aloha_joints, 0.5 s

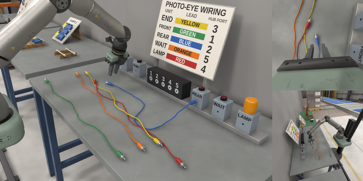R joints 12 46 20 83 8 56 -103, 627 80 80, -6 35 -94, 98 18 0, 27. Torso joints 530. Base. Camera -7 -968 573, 54 72 -44, 80 -60 0
[0.217, 0.799, 0.345, 1.448, 0.132, 0.985, -1.797, 0.24, 0.530, 0.000, 0.000, 0.000]

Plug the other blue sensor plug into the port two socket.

[0.185, 0.844, 0.359, 1.443, 0.090, 0.972, -1.852, 0.24, 0.530, 0.000, 0.000, 0.000]
